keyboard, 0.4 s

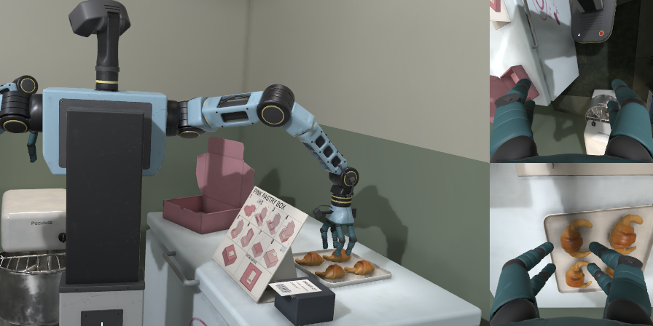R 311 513 1555, 0 100 0, -39 0 92, 50, tips 19 -33 131, 19 33 131, -19 33 132, -19 -33 131. L -611 303 1743, 38 92 8, -90 39 -20, 112, tips 19 66 131, 19 -66 131, -19 -66 131, -19 66 131. Base. Camera 612, 1 17 99, 100 -6 0

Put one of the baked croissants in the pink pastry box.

R> d1 f57 w1 x1
